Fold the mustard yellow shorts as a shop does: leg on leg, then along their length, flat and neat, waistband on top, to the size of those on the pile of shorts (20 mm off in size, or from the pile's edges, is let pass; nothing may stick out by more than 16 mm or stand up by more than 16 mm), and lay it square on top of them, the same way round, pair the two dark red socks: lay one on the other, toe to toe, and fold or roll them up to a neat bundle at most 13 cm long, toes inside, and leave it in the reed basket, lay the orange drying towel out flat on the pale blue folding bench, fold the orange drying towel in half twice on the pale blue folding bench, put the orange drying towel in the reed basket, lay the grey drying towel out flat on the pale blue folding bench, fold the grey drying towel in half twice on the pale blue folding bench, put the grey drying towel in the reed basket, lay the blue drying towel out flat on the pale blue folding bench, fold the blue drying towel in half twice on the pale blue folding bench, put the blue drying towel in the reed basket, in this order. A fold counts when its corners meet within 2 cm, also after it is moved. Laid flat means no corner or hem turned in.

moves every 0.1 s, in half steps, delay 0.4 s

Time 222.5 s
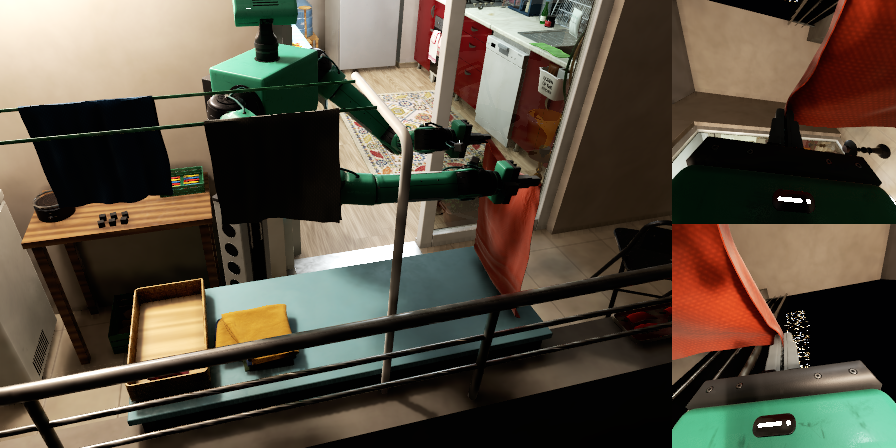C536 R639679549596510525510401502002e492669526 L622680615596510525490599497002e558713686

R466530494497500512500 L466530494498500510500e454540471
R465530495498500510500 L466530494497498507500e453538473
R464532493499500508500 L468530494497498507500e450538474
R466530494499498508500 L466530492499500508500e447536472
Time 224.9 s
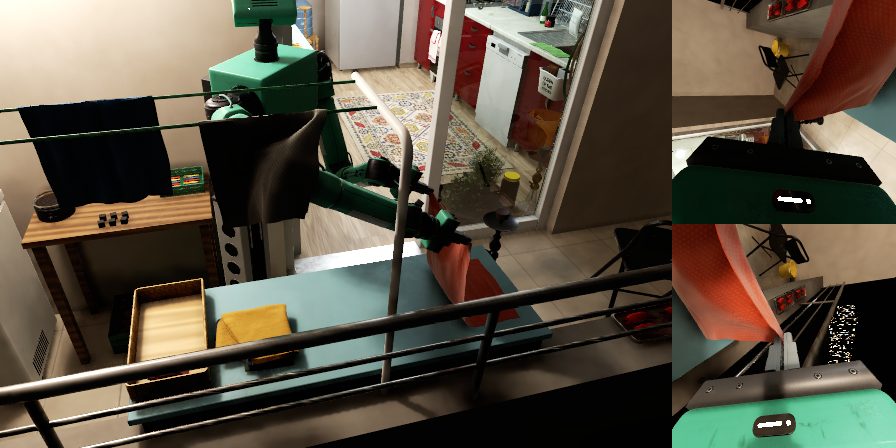C536 R596722538586547522545411511002e471648507 L579723604586547522455588488002e506743669

R491504500 L493506501499500502500e499500497
hold
L498498504
hold
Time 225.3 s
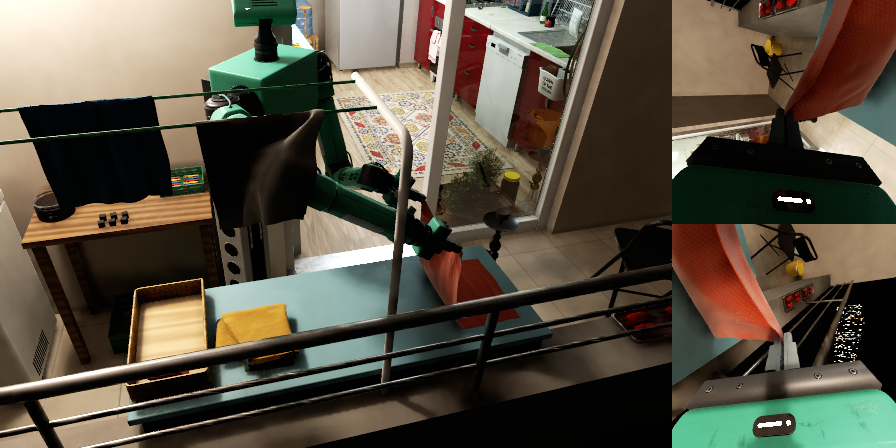C536 R591728537584550522549413512002e469648506 L574728603584550521452587488002e505744671

hold
hold
R500498504
R504500506 L500498504
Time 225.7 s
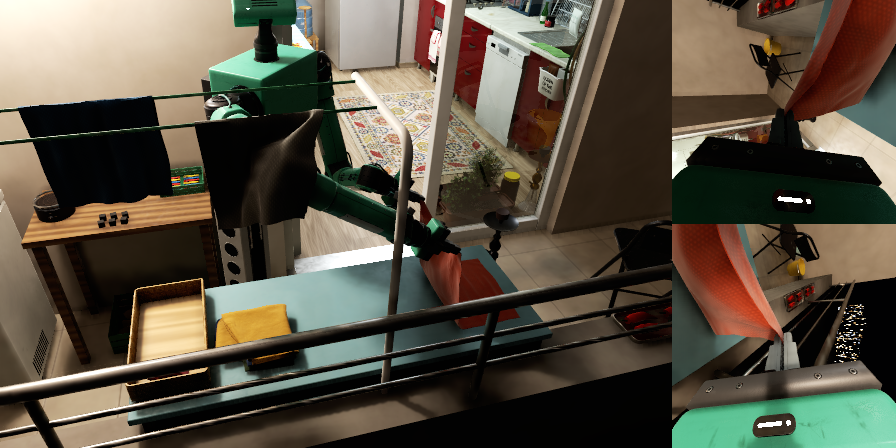C536 R590728537583551521549414512002e468648506 L574729603584550521451586488002e505744671

hold
hold
hold
hold
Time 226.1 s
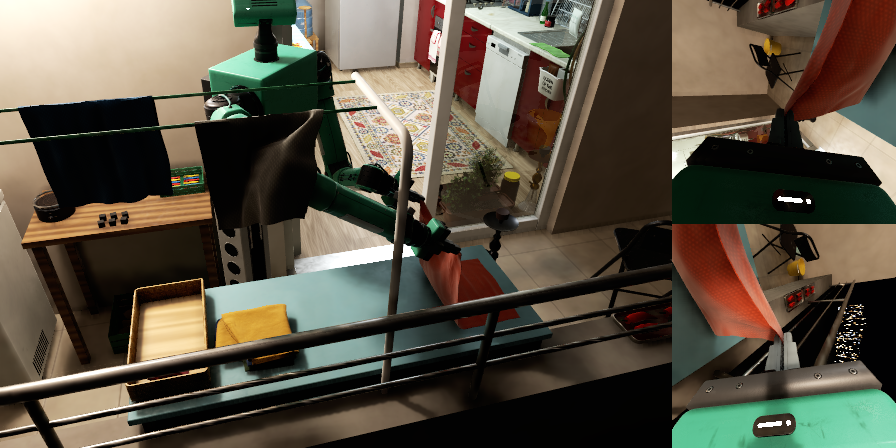C536 R590729537583551522549414512002e469648506 L573729603584550521451586488002e505744671

hold
hold
hold
hold
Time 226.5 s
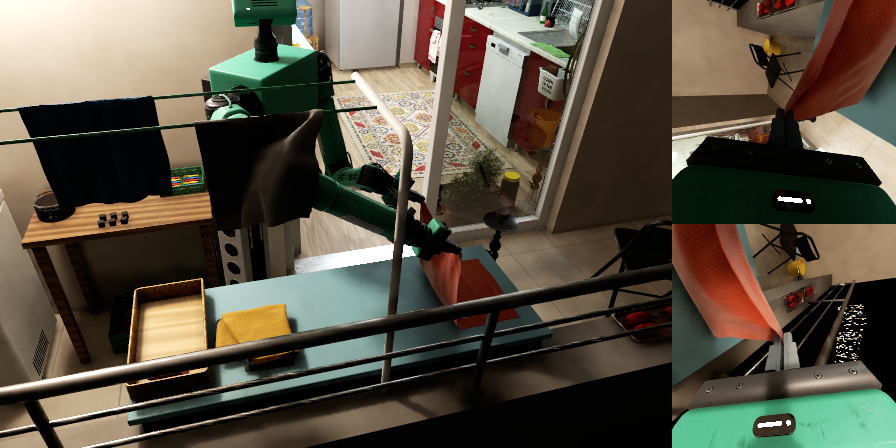C536 R591729537583551522549414512002e469648506 L574729603584550521451586488002e505744672

R498496504
hold
hold
hold
hold
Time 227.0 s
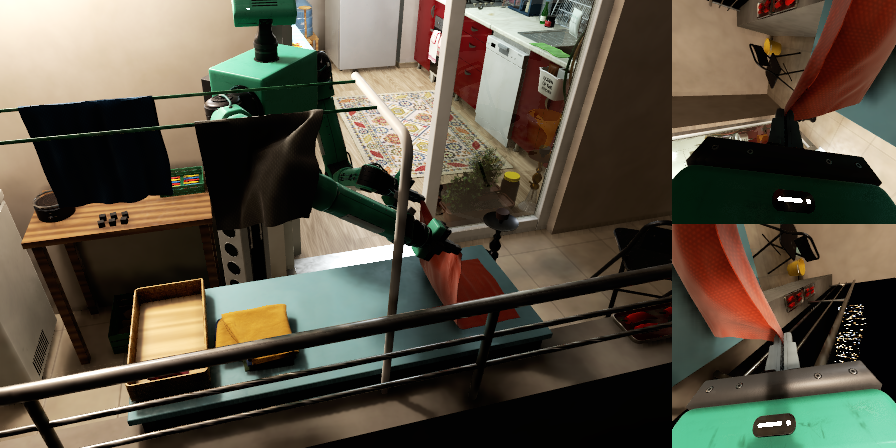C536 R591729537583551521549414512002e469648506 L574729603584550521451586488002e505744672

hold
hold
Re497520497
Le501498498
L498500504
Re495520496
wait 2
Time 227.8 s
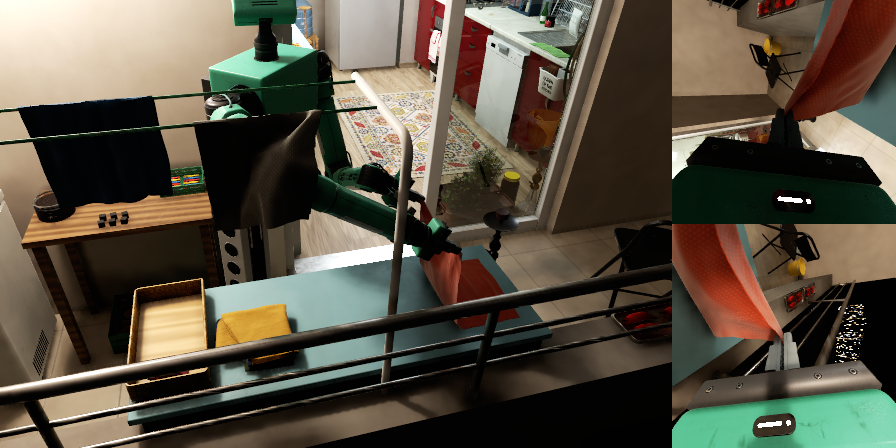C536 R591729537583551521549414512002e468650505 L574729603584550521451586487002e505743672

R499498502e496518498 Le502500496
Re496518498
R497500503
Re498512499 Le501500498
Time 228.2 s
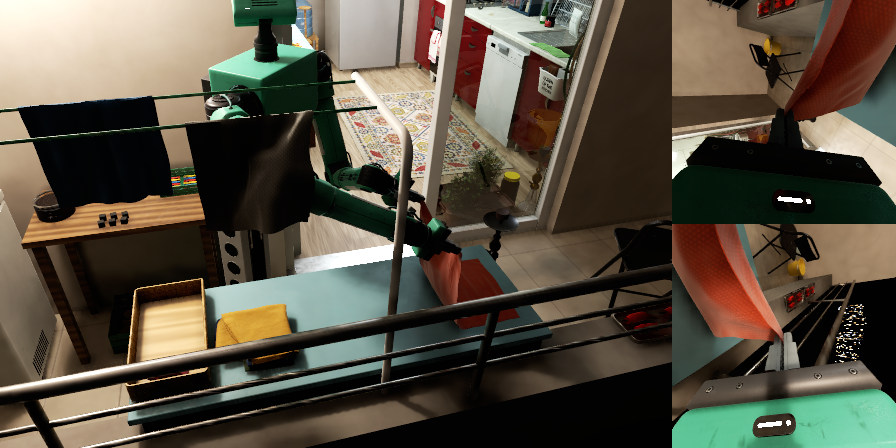C536 R591729537584551522549414512002e467652505 L574729603584550521451586488002e505744672

hold
Re500518500
hold
R498498504e500518500
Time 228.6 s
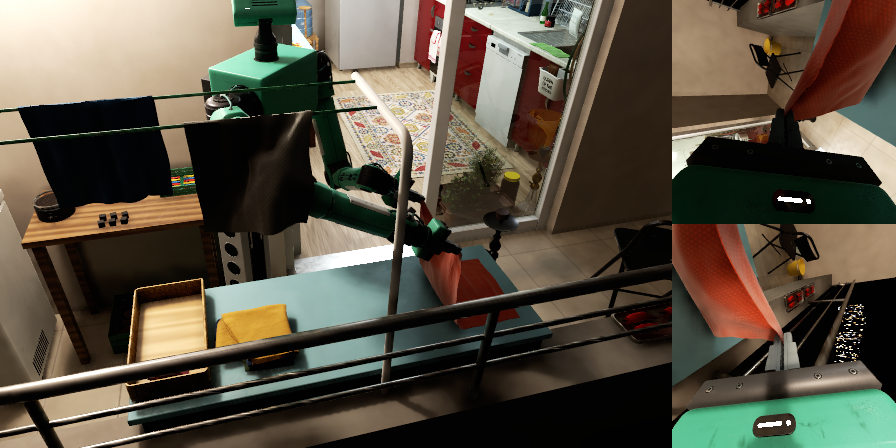C536 R591729537584550522549414512002e465655504 L574729603584550521451586488002e505744672

Re496518500 Le503492499
Re494522499
Re496524500
R498500505e489536500
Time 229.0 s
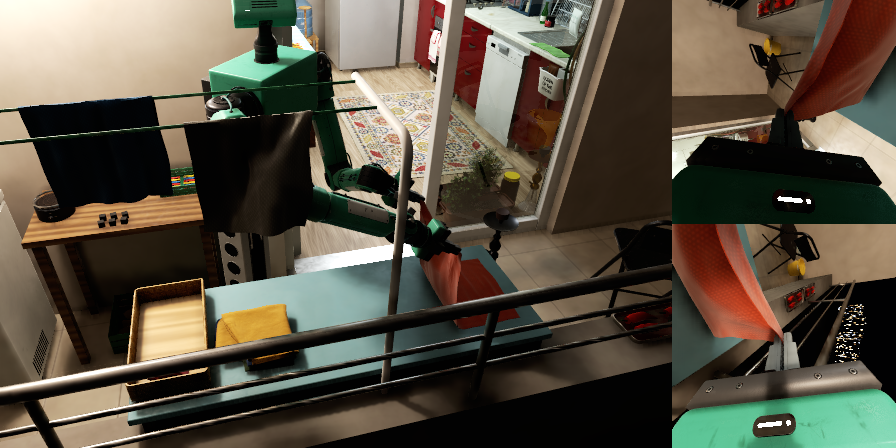C536 R591729537584550521549414512002e464657504 L574729603584550521451586488002e505745671

R499498506e487546501
R499498506500498500500e486552502
Re492536503
hold
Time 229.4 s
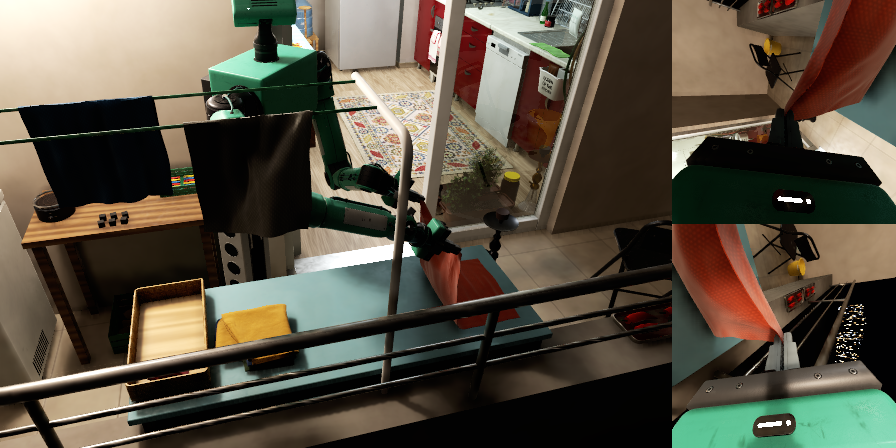C536 R591729537584550521549414512002e462663503 L574729603584550521451586488002e505744672

hold
R498498505
hold
hold
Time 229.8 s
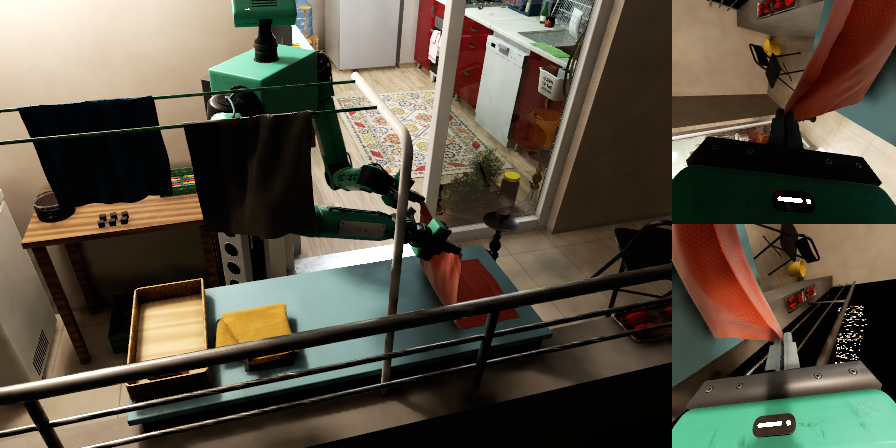C536 R591729537584550522549413512002e458672503 L574729603584550521451586488002e505744672

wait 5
Re498516504
Re490540507
R499496506498500499500e489554510
Re489562515
Re490562517
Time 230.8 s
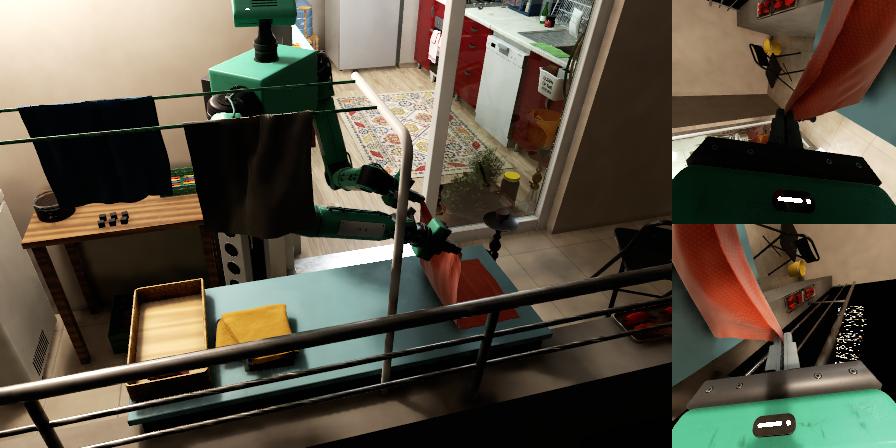C536 R591729537584550522549413512002e458673503 L574729603584550521451586488002e505744672

R500496504e490564522
Re493564525
Re493566530
R500496504e497568536
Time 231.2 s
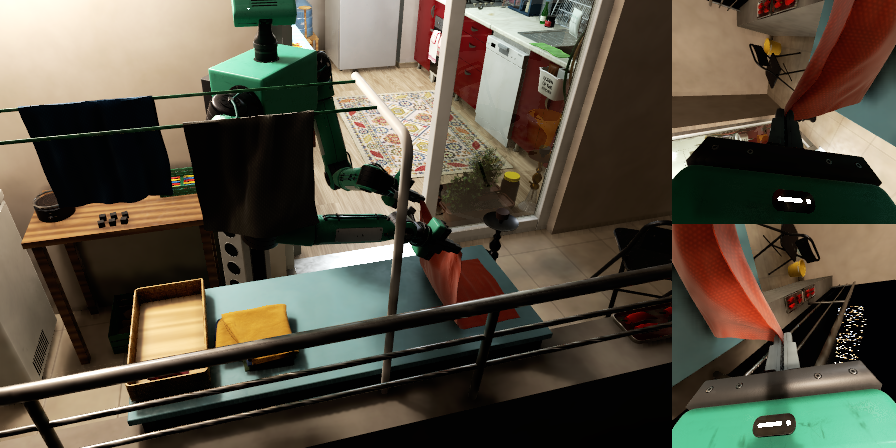C536 R591729537584550522549414512002e455683505 L574729603584550521451586488002e505744672

R500496504498500499500e500566539
R500496504e503564543
R500496504e505564548
Re509562554
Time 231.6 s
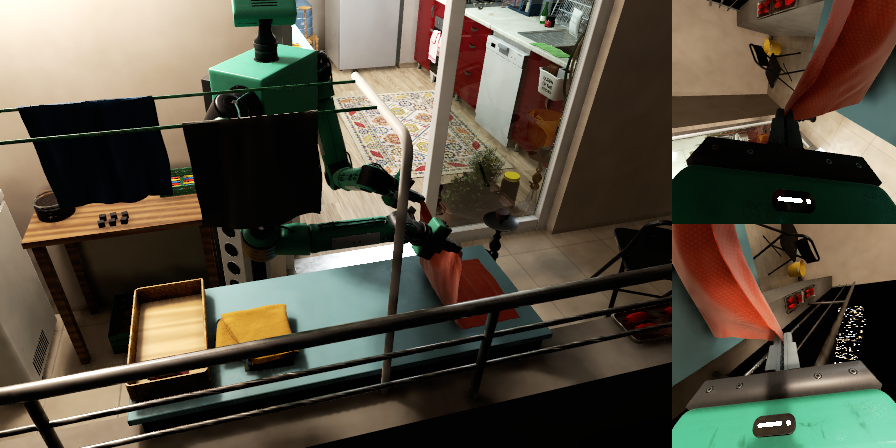C536 R591729537584551521549414512002e452701512 L574729603584550521451586488002e505744672

R500496504e513560560
R500496504e515556564
R501496503e520552568
R501494503498500499500e523548571
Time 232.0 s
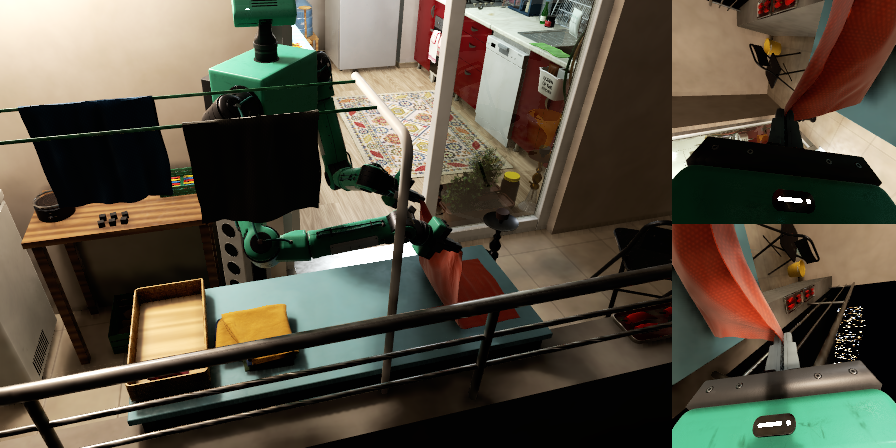C536 R591729537584550521549414512002e452715522 L574729603584550521451586488002e505744672

Re526542570
R498498504500500500500
Re509506515
hold
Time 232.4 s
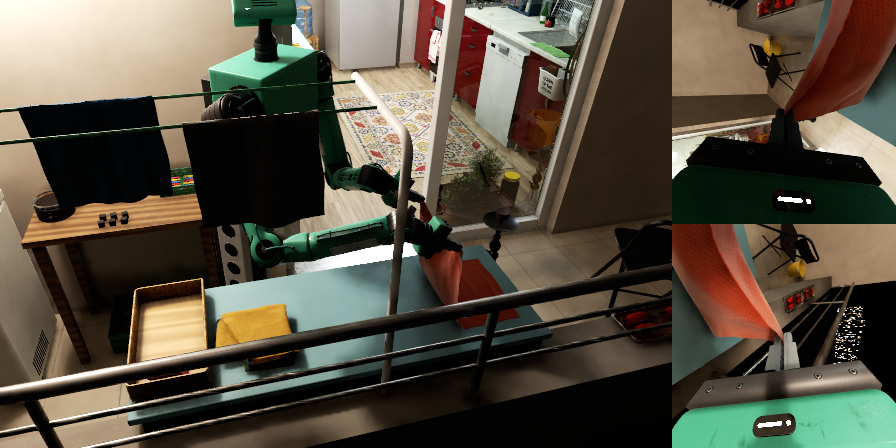C536 R591729537584551521549414512002e454724532 L574729603584550521451586488002e505744672

hold
hold
hold
hold
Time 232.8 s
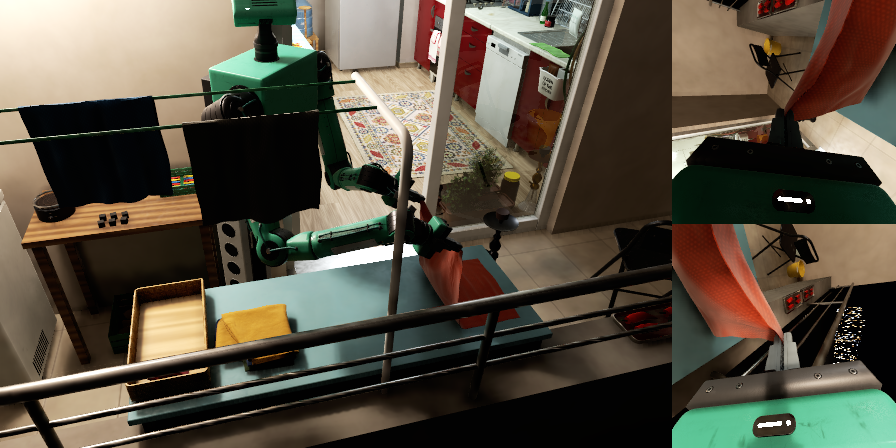C536 R591729537584551522549414512002e457730542 L574729603584550521451586488002e505744672

hold
hold
hold
hold
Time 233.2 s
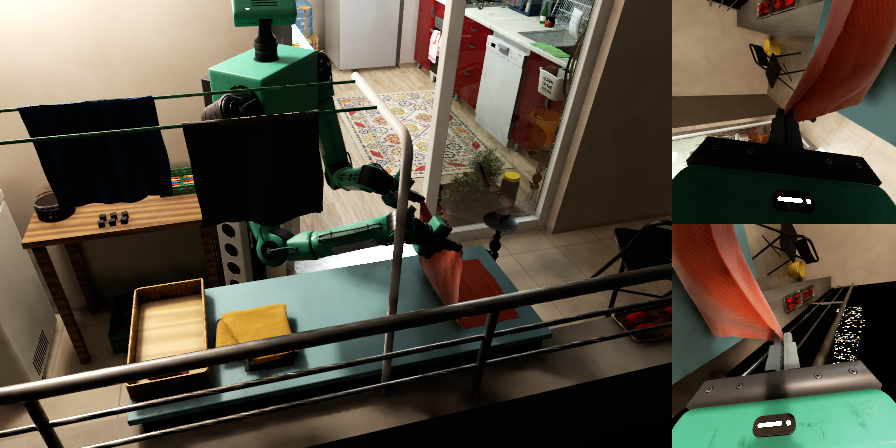C536 R591729537584551522549414512002e457730542 L574729603584550521451586488002e505744672

hold
hold
hold
hold
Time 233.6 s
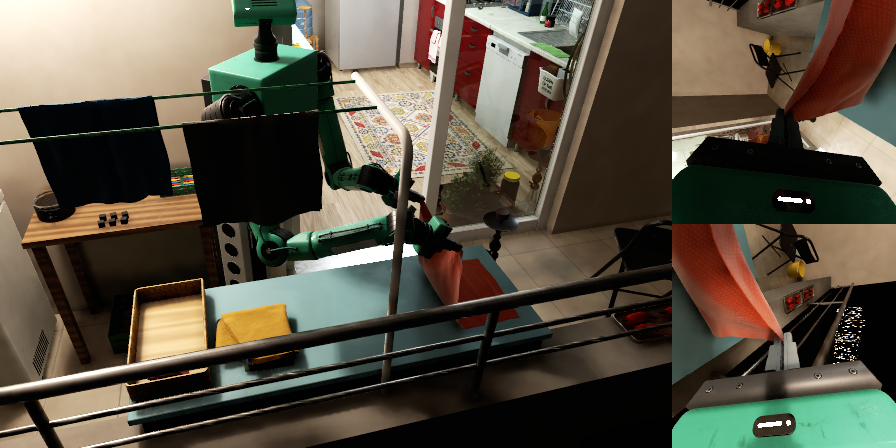C536 R591729537584551522549414512002e457730542 L574729603584550521451586488002e505744672

hold
hold
hold
hold
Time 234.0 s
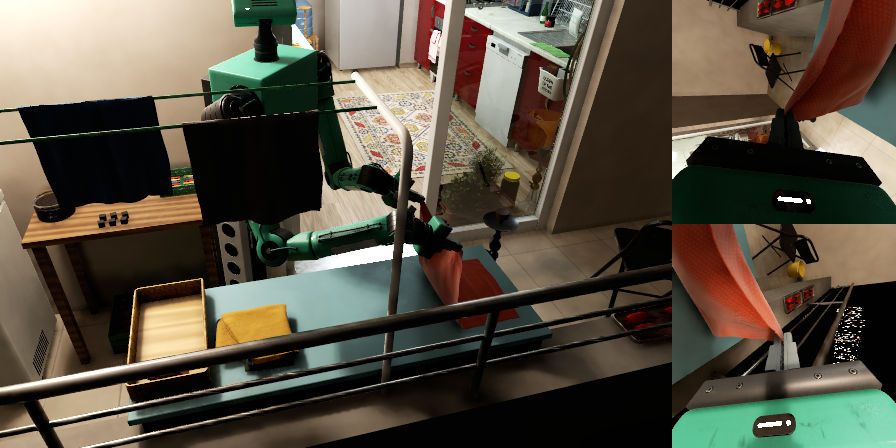C536 R591729537584551522549414512002e457730542 L574729603584550521451586488002e505744672

hold
hold
R500496504
R503496508 L501498507 B500500499
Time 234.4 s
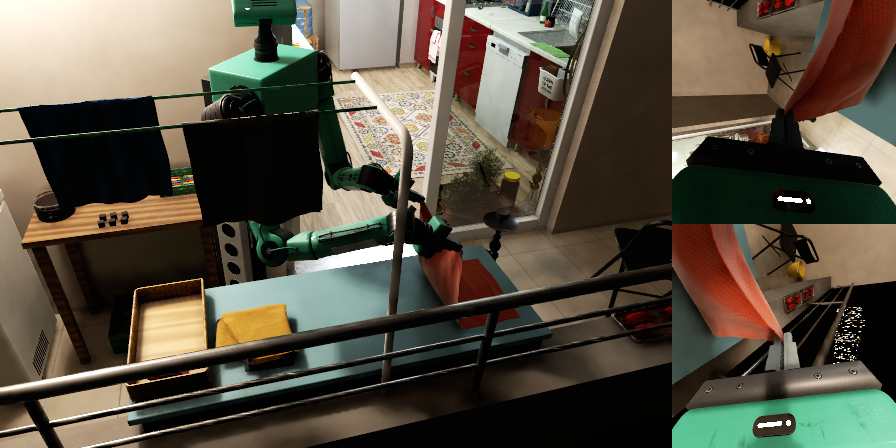C536 R591729537584551522549414512002e457730542 L574729603584550521451586488002e505744672

R506498511500498500500 L501498512500498500500 B500500496
R508498517 L504498515500496500500 B500500494
R513498521500496500500 L504498519500496500500 B500500492
R516498527500496500500 L507498525500496500500 B500500490
R519496530498494499500 L508498527500494500500 B500500488
R521498536498494499500 L508498532500494500500 B500500486
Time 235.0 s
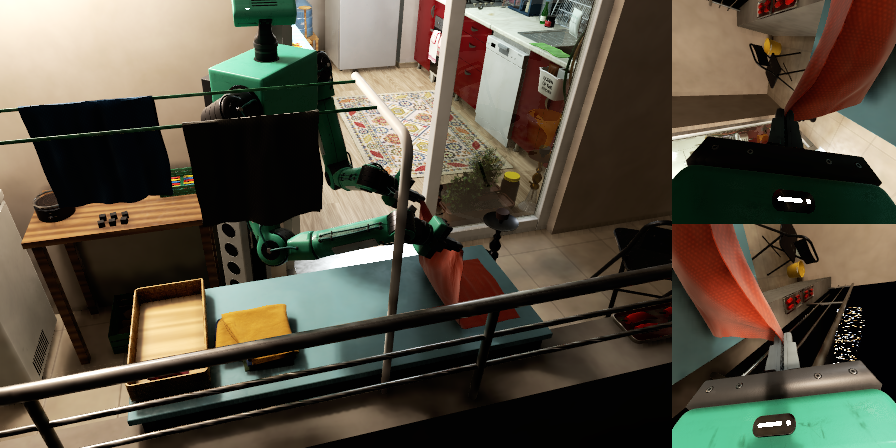C536 R591729538584551522549414512002e458730542 L574729603584550522451586488002e505744672

R524498539500494500500 L511498535500494500500 B500499484
R527496543500494500500 L513498539500492500500 B500499482
R530496546500492500500 L513498541500492500500 B500500481
R532498547500492500500e539492522 L512498542500492500500 B500500480
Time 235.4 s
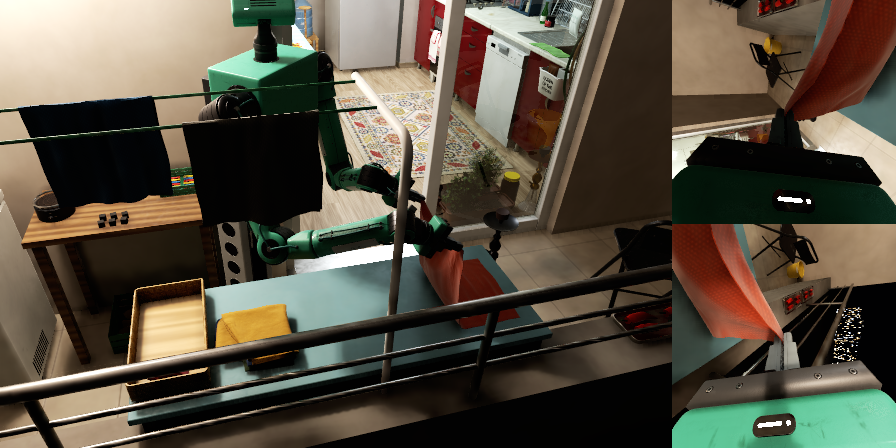C536 R591729538584550522549414513002e458729543 L574729603584550522451586487002e506745671

R534496552500490500500 L514498548498490499500 B500500479
R535498555500490500500 L516498549500490500500 B500500478
R535498555500492500500 L516498549500490500500 B500500477
R536498553500492500500 L516498549500490500500 B500499477
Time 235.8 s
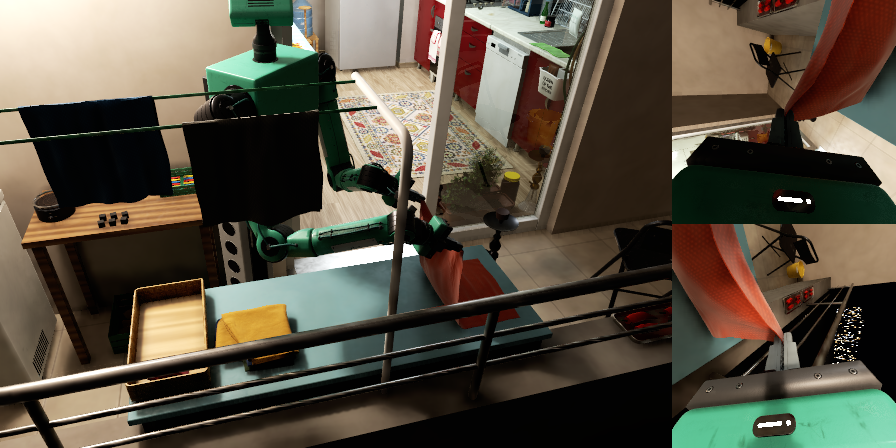C536 R591729538584550522549414512002e457728544 L574729604584550522451586488002e507746671

R537500556499490502500 L513498550500490500500 B500499476
R537498556500490500500 L513498550500490500500e513504525 B500500477
R535496555500490500500 L514500548500490500500 B500500477
R535498555500490500500 L516498549500490500500 B500500477
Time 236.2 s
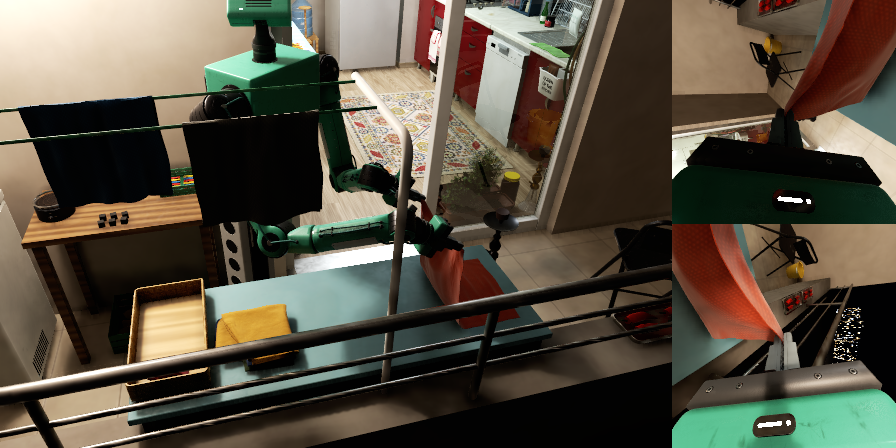C536 R592729538584550522549414512002e458725547 L574729604584550522451586487002e510747671

R534496552500492500500 L514498548500490500500 B500500478
R531498549498492499500 L513498545500492500500 B500500479
R529498548498492499500 L512498542500492500500 B500499480
R529496543500492500500 L511498540500492500500 B500499481
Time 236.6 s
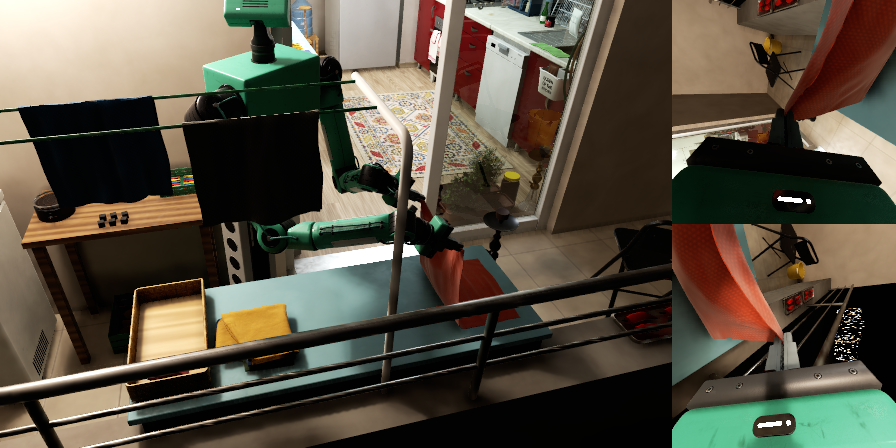C536 R592729539583550523549414512002e458723549 L574729604583550522451586487002e512748671

R528496541500492500500e534486522 L511498535500492500500 B500500482
R523498537500494500500 L510498533500494500500 B500500484
R520498535500496500500 L509498530500494500500 B500500486
R517498530500496500500 L506498527500494500500 B500500488
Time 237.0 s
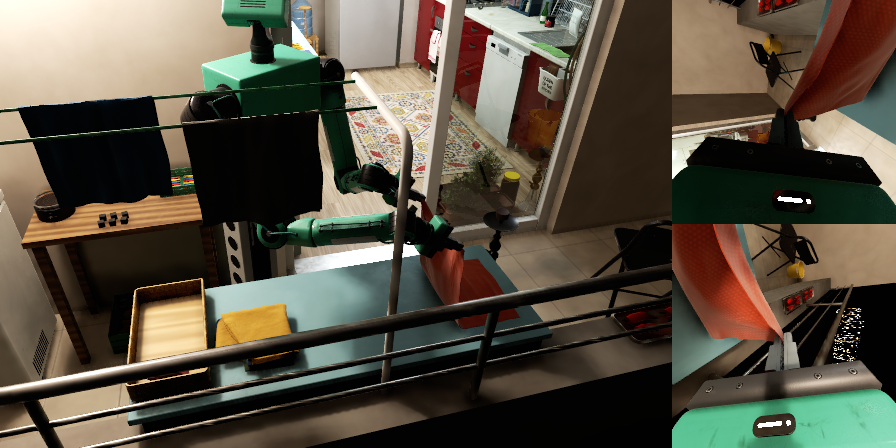C536 R592729539584550522549414513002e457721551 L574729605583550522451586487002e514749672

R514498524500496500500 L504498521500496500500 B500500490
R512498518500496500500 L503498517500498500500 B500500492
R507496514 L501498512500498500500 B500500494
R502498510 L500498509 B500500496
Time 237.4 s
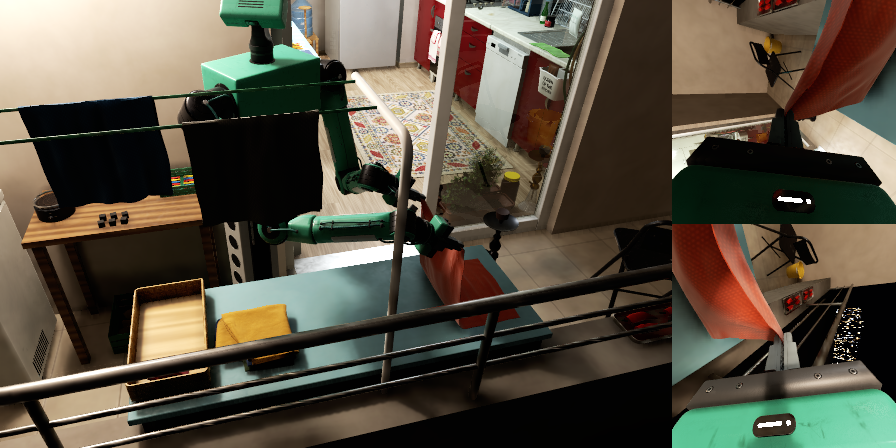C536 R592729539584550522549414512002e458719554 L574729605583550522451586487002e515749671

hold
hold
hold
hold
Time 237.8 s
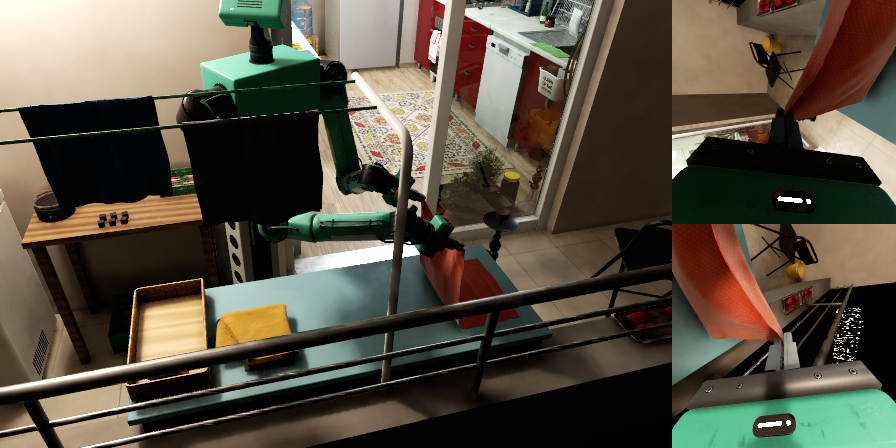C536 R592729539584550522549414512002e458717554 L574729605583551522451586487002e515750671

hold
hold
hold
hold
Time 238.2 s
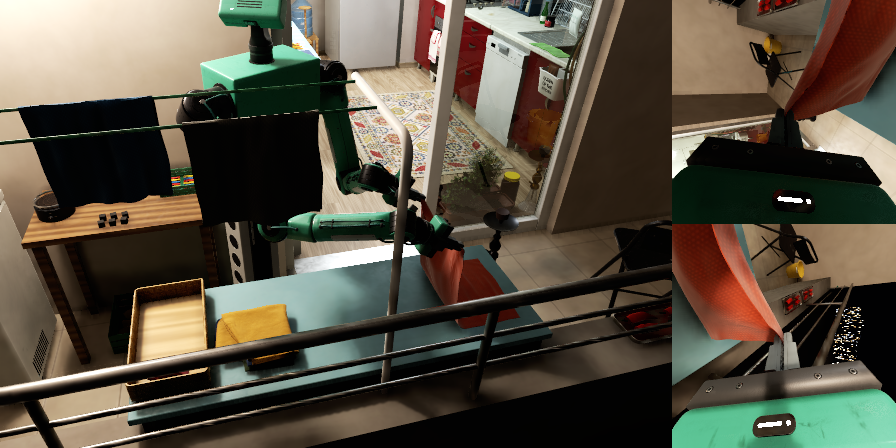C536 R592729539584550522549414512002e458717555 L574729605583551522451586487002e516750672

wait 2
R490502498494500499500 L493502497e488502492
R482508492489500500500 L484508493499500502500e470504489
R471518487487500499500 L472518490e451508487
R465526485486500498500 L464526486499502502500e436510487
R460532487486500498500 L462532487499502502500e429508488
R459532488487500499500 L462532487499500502500e428504490
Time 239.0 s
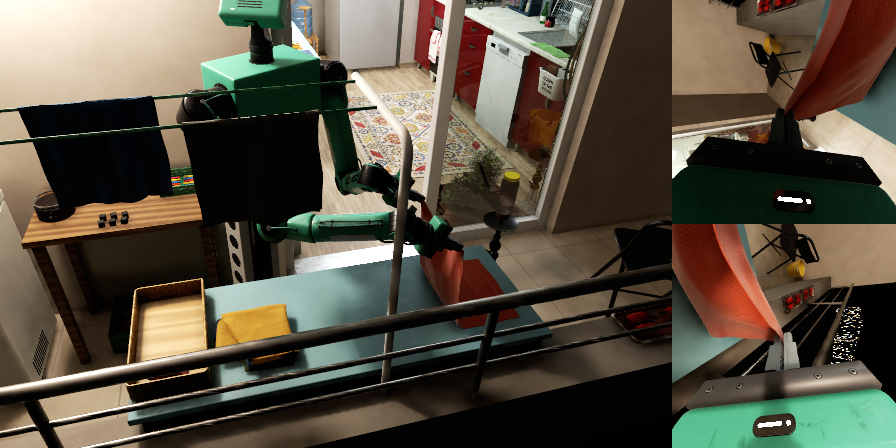C536 R591730539584551520549414515002e457718554 L574730604583551522451586487002e514750671

R461534489491500500500 L463534490499500502500e428500490
R463534490491500500500 L462534492e431498493
R462534492 L462534492498500504500e449498497
R461534494498500504500 L462534492
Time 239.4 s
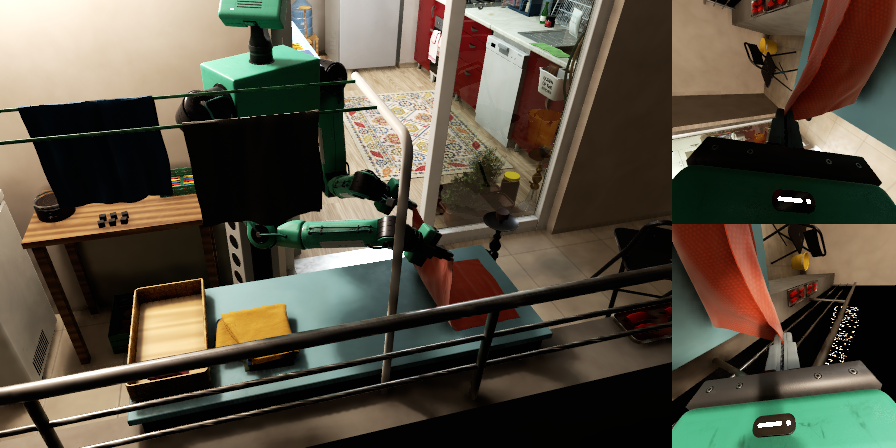C536 R582737535584552514548416524002e448725553 L566737601583552521449585487002e497752669

R462534492498502504500 L462534492500502504500
R462536492498500504500 L462536492500502504500
R462536492498500504500 L462536492498500504500
R463536495 L462536492498500504500e495500506
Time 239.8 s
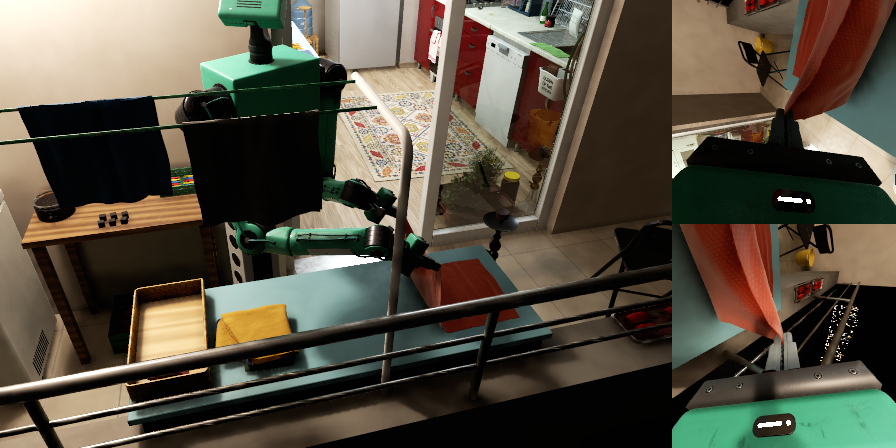C536 R575744533584553512548417527002e441728553 L558744599582554521448584486002e487752669

R461536494498500504500 L462536492498500504500e499500506
R464534493 L464536493498500504500
R464536493498500504500 L464536493498500504500
R464536493 L464536493498500504500e497500503
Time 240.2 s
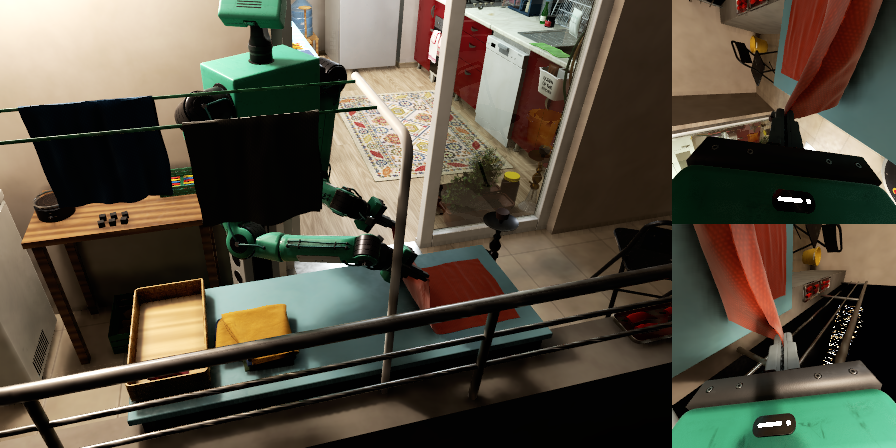C536 R566753530583555511551419528002e432733553 L549753597580556520446583486002e481752671

R464534493501502503500 L464536493498500504500e501500503
R464536493500502504500 L464536493500500504500e493500501
R464536493498500504500 L463536495500500504500e496500498
R462536492 L461536494498500504500
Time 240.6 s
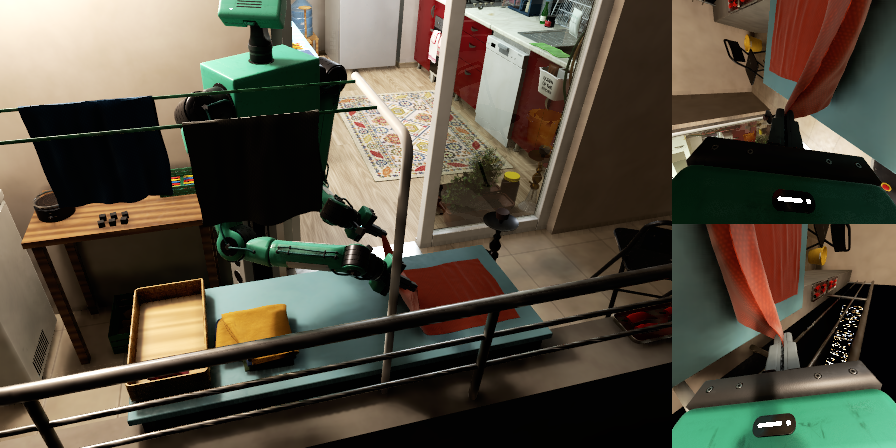C536 R559760529581557510553420529002e427735553 L542760595579558520444581485002e478751672

R464534493498500504500 L464536493498500504500e504500500
R464534493 L462536492498500504500e508500497
R464536493498500504500 L466536494498500504500e508500497
R463538495 L464536493498500505500e501500494
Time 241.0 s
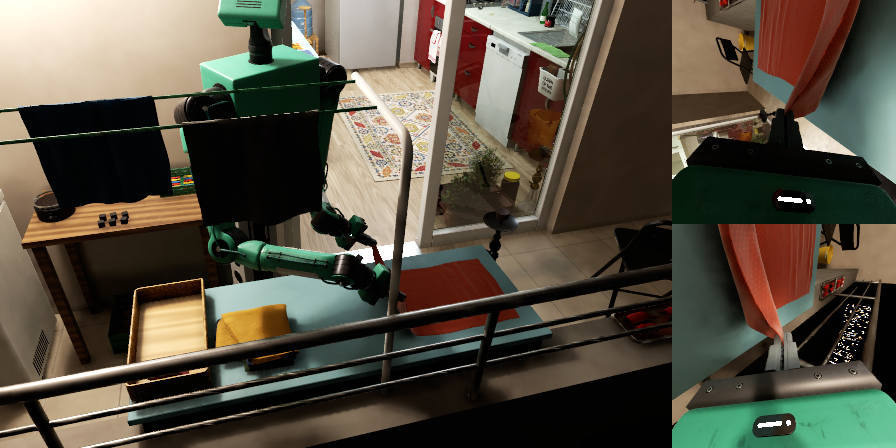C536 R551769526580559510555421528002e420737553 L534769593578560520442580486002e478751673

R464534493498502504500 L464536493e503500493
R464534493 L462536492500500504500e501500492
R464534493498500504500 L464536493e507500490
R464536493 L464536493498500504500e511500490
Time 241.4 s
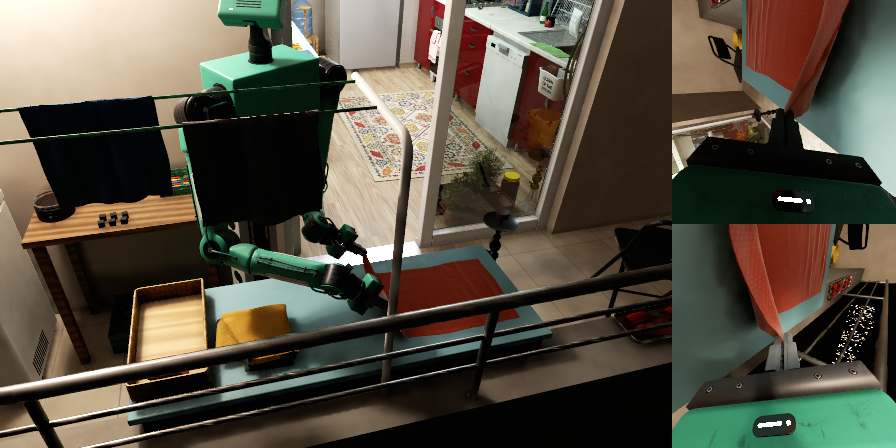C536 R543777525579561509557423529002e413739554 L526777591576562519440579485002e478751674

R464536493500500504500 L466536494498500505500e505498489
R464536493 L466536494e506498487
R465534491498502504500 L462536492498500504500e511500485
R466534494498502504500 L466534494498500504500e515500485
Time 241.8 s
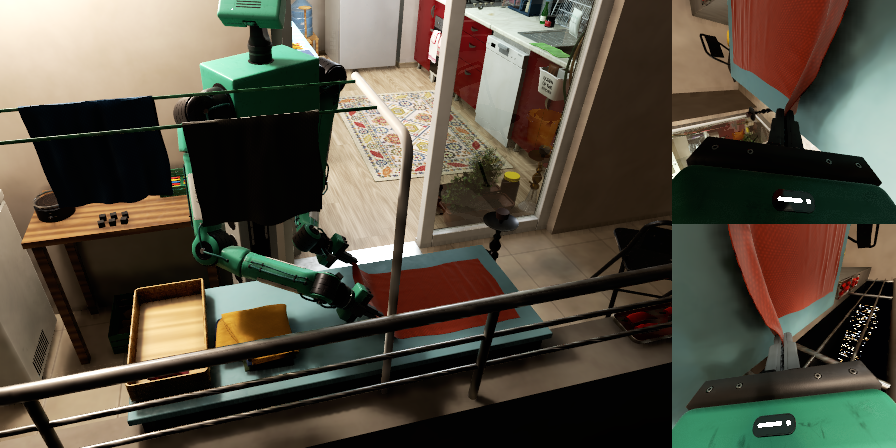C536 R535785522577563508558424529002e407740554 L518785589575564519438577484002e479751672

R473526497498500504500 L476526496498500504500e515500487
R484514497 L486516498498500504500e511500490
R494506499 L493506501e507500494
hold
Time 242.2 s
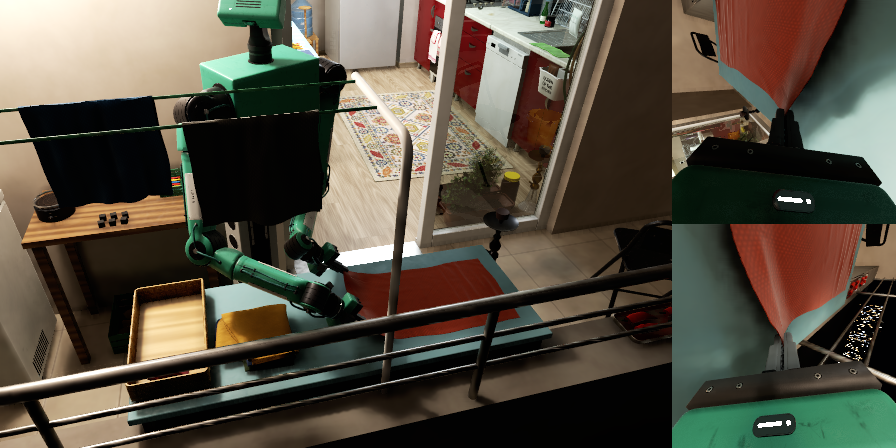C536 R527794520576565507561426529002e402741555 L510794587573566519436575484002e481751670

hold
hold
hold
R498500499503500499500 L497504501
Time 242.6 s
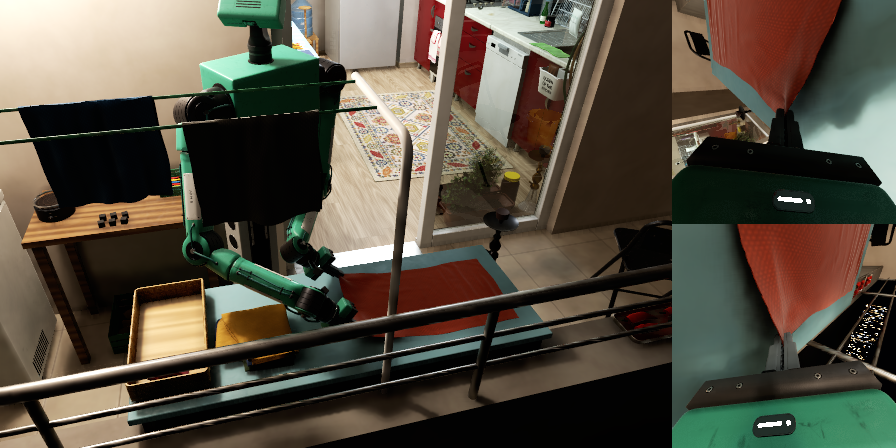C536 R524797519575566507561427529002e400741555 L507797586572567518435574483002e483751668

R496506494 L495508502
R496512489505500498500 L491512500
R494516489508500497500 L489516500e509500491
R492516488508500497500 L490518502500502500500
R492514488508500497500 L490518502
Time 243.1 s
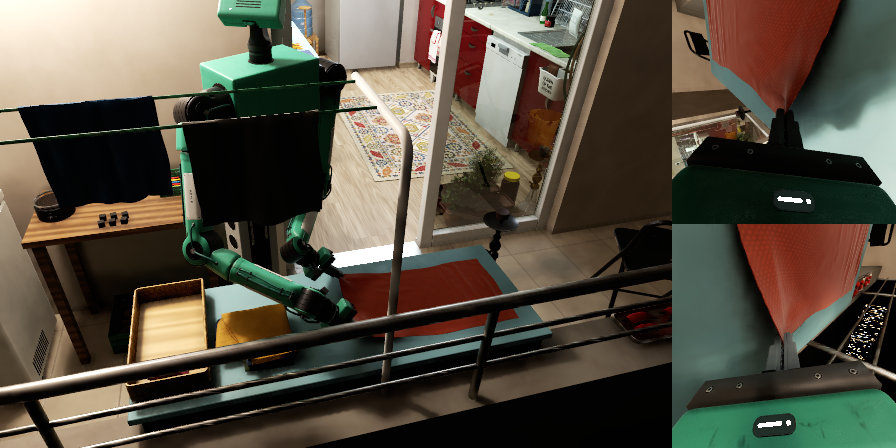C536 R524798519575565508561426528002e400741555 L507798586572567518435574483002e483751668

R495510491508500497500 L492514503e501498492
R497506497 L495508502e510498491
R499502497 Le510500493
hold
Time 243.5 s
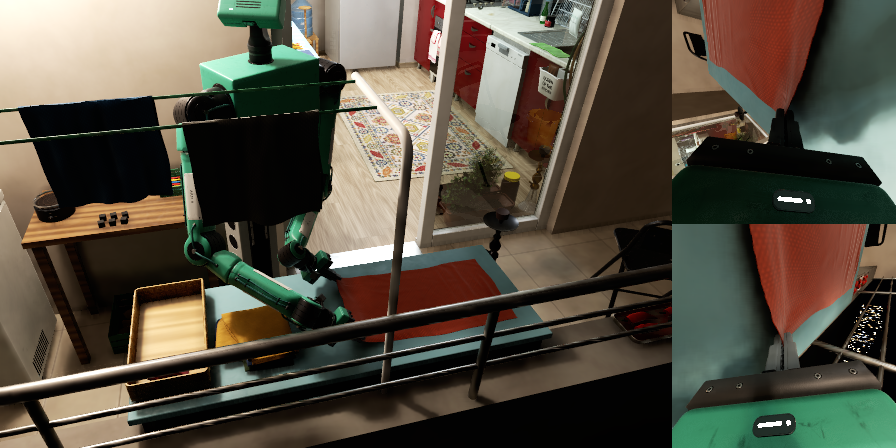C536 R522802516577563512559423524002e402741554 L505801586572567518435575484002e484751667

hold
hold
R498494499500500500510 L498496505502498501510
R496492498500498500500 L497494507
